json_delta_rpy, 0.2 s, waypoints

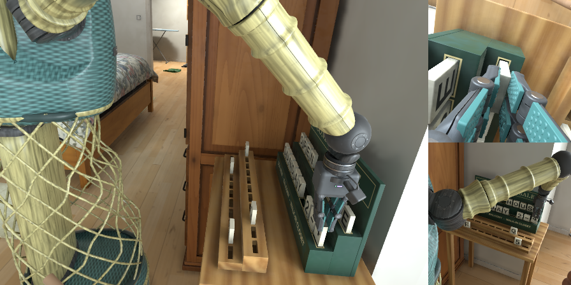R 760 -570 148, 4 8 -100, -98 18 -3, 12. Base. Camera 405 -1099 581, 13 91 -40, 99 -12 6

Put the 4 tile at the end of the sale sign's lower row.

{"arm": {"position": {"x": 0.2, "y": -0.1, "z": -2.7}, "grip": 0.07}, "base": {"forward": -0.1, "left": 0.0, "turn_left": 0.0}}
